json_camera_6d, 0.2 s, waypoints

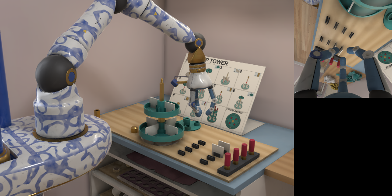R 200 51 1385, 12 98 18, 71 -21 68, 24, tips 0 -20 146, 18 10 146, -18 10 147. Camera 626, 0 -95 -31
{"arm": {"position": [0.200, 0.051, 1.385], "rotation": [-0.698, -0.045, 0.715, 0.706, -0.213, 0.675], "gripper": 0.024, "thumb": [0.000, -0.020, 0.146], "index": [0.018, 0.010, 0.146], "middle": [-0.018, 0.010, 0.147]}}

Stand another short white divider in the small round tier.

{"arm": {"position": [0.227, 0.092, 1.359], "rotation": [-0.697, -0.043, 0.716, 0.706, -0.215, 0.675], "gripper": 0.024, "thumb": [0.000, -0.020, 0.146], "index": [0.018, 0.010, 0.146], "middle": [-0.017, 0.011, 0.147]}}
